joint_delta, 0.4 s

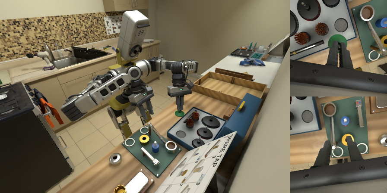R joints 98 47 -69 117 -91 102 -120, 426 -169 199, 34 5 -94, 14 -99 0, 35. L joints 95 17 -72 91 83 -97 44, 480 6 172, 25 -14 -96, -47 -88 0, 6. Torso joints 353. Base. Camera 810 -479 622, -66 52 -55, 65 76 -6

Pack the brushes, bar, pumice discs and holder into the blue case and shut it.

L453430461377437571428494 B500500500
